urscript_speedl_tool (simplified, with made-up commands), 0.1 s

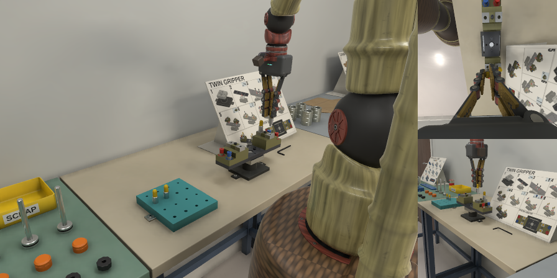R 201 302 979, -1 100 0, -68 -1 73, 10. Camera 504, 0 38 93, 100 -1 0

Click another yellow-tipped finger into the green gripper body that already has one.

speedl(in_tool([-0.001, 0.000, 0.068, 0.00, 0.00, 0.00]), a=5)
rq_move(254)
